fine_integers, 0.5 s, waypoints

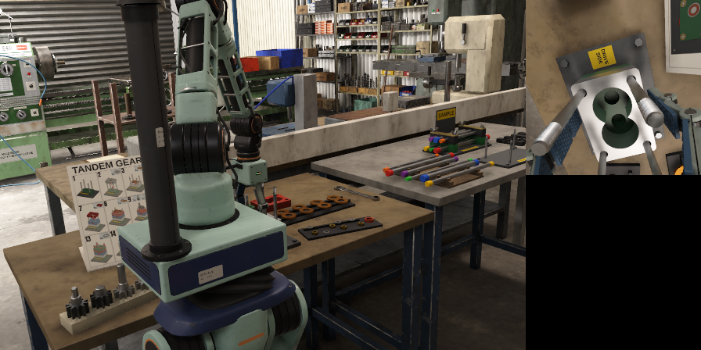R 272 -270 82, 1 0 -100, 100 -1 1, 98. Base. Camera -887 461 608, 80 -54 -27, -57 -82 -5
27175,-27046,8208,22310,22101,103,9751,0,0,0

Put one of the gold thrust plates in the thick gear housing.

27106,-27107,20629,22296,22107,-56,9752,2,1,0
